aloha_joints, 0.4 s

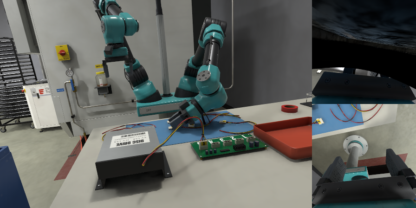R joints -9 16 111 -23 59 23, 529 -285 1081, 0 0 -100, 0 -100 0, 94. L joints -14 61 74 52 53 64, 679 -93 875, -7 -86 -51, 100 -8 -1, 29. Camera 1351 -213 1142, -96 8 -26, 11 99 -11
[-0.240, 1.071, 1.286, 0.911, 0.922, 1.125, 0.31, -0.165, 0.279, 1.937, -0.407, 1.023, 0.396, 1.00]

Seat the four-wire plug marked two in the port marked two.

[-0.239, 1.073, 1.286, 0.911, 0.922, 1.125, 0.00, -0.165, 0.279, 1.937, -0.407, 1.023, 0.396, 1.00]
